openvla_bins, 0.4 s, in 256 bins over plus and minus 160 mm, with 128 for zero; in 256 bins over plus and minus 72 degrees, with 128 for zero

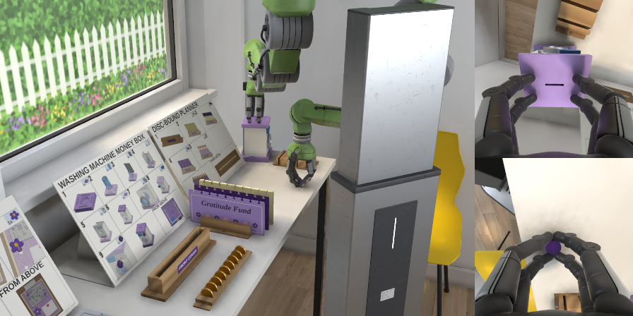R 219 81 1896, 1 92 38, -92 -14 38, 0, tips 18 -9 147, 18 7 147, -18 7 147, -18 -8 147. L 70 -160 2104, 1 92 38, -16 38 -91, 56, tips 19 35 146, 18 -36 146, -18 -36 146, -18 36 146. Base. Camera 812, -1 -93 -38

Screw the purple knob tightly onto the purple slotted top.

128 127 127 128 128 128 1 128 140 122 128 111 118 128 111 118 128 145 118 128 128 128 128 128 128 113 128 128 128 128 128 128 128 128 128 128 128 128 128 128 128
